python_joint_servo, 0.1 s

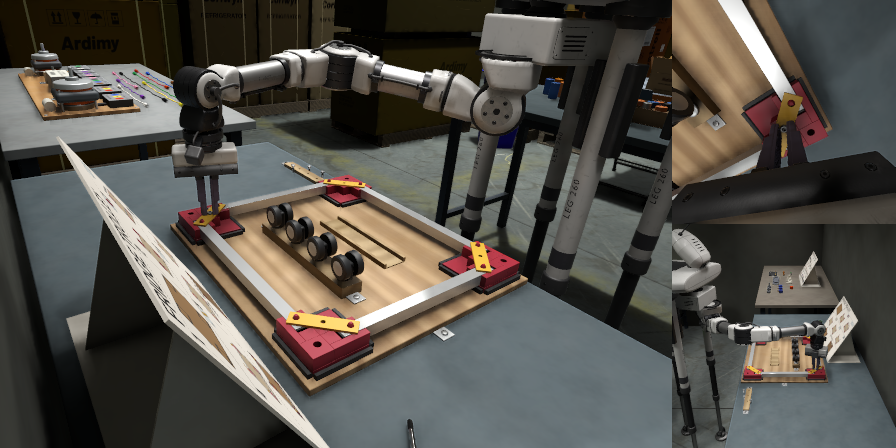R joints 43 99 -94 77 -81 88 128, 843 -42 47, 0 0 -100, 100 -6 0, 9. Torso joints 558. Base. Camera 917 778 420, -34 -83 -45, -93 36 5
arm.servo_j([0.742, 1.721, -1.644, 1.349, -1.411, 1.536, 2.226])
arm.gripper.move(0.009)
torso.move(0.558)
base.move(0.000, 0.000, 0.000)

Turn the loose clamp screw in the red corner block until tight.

arm.servo_j([0.742, 1.723, -1.649, 1.349, -1.408, 1.532, 2.304])
arm.gripper.move(0.000)
